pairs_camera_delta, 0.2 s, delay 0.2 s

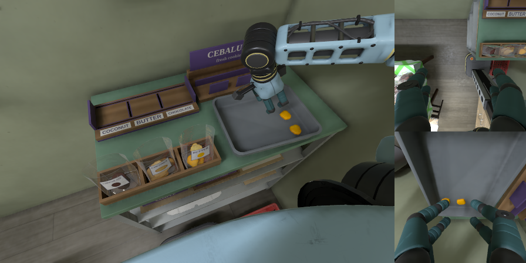R 220 -94 557, 42 35 83, -35 -79 51, 37, tips 19 -27 131, 19 26 131, -19 26 131, -19 -27 131. L -395 37 208, 0 54 84, 94 -29 18, 112, tips 19 66 131, 19 -66 131, -19 -66 131, -19 66 131. Base. Head -20 57. Camera 1416, 0 -54 -84

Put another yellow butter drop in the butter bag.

R: position x=+89 y=-6 z=+56 rotation rx=+1.8 ry=+3.3 rz=-2.0 grip=+1 thumb thumb_x=+0 thumb_y=+0 thumb_z=-1 index index_x=+0 index_y=-1 index_z=+0 middle middle_x=+0 middle_y=+0 middle_z=+0 ring ring_x=+0 ring_y=+0 ring_z=-1 | L: position x=+0 y=+0 z=+0 rotation rx=+0.0 ry=-0.1 rz=+0.1
